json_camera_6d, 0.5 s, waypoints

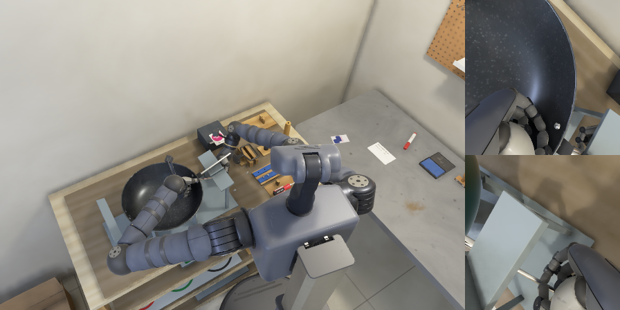R -46 101 1683, 11 96 -26, -67 27 69, 0, tips 18 42 105, 19 56 107, 7 45 63, -11 43 56, -22 42 51. L -155 110 1585, 66 -8 74, 69 -33 -65, 0, tips 17 -36 106, 19 -53 107, 6 -44 66, -10 -41 59, -21 -41 53. Base. Camera 1478, 2 -62 -78
{"right": {"position": [-0.046, 0.101, 1.683], "rotation": [-0.734, -0.099, -0.672, -0.670, 0.267, 0.693], "gripper": 0.000, "thumb": [0.018, 0.042, 0.105], "index": [0.019, 0.056, 0.107], "middle": [0.007, 0.045, 0.063], "ring": [-0.011, 0.043, 0.056], "little": [-0.022, 0.042, 0.051]}, "left": {"position": [-0.155, 0.110, 1.585], "rotation": [-0.300, -0.940, 0.160, 0.687, -0.330, -0.648], "gripper": 0.000, "thumb": [0.017, -0.036, 0.106], "index": [0.019, -0.053, 0.107], "middle": [0.006, -0.044, 0.066], "ring": [-0.010, -0.041, 0.059], "little": [-0.021, -0.041, 0.053]}, "base": [0.000, 0.000, 0.000]}

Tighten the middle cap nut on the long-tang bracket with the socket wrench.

{"right": {"position": [-0.045, 0.102, 1.683], "rotation": [-0.734, -0.097, -0.672, -0.670, 0.264, 0.694], "gripper": 0.000, "thumb": [0.022, 0.065, 0.089], "index": [0.028, 0.026, 0.076], "middle": [0.007, 0.045, 0.063], "ring": [-0.010, 0.043, 0.056], "little": [-0.022, 0.042, 0.051]}, "left": {"position": [-0.155, 0.111, 1.583], "rotation": [-0.482, -0.799, 0.359, 0.569, -0.597, -0.565], "gripper": 0.000, "thumb": [0.017, -0.038, 0.106], "index": [0.019, -0.052, 0.108], "middle": [0.006, -0.045, 0.065], "ring": [-0.011, -0.042, 0.058], "little": [-0.021, -0.041, 0.052]}, "base": [0.000, 0.000, 0.000]}
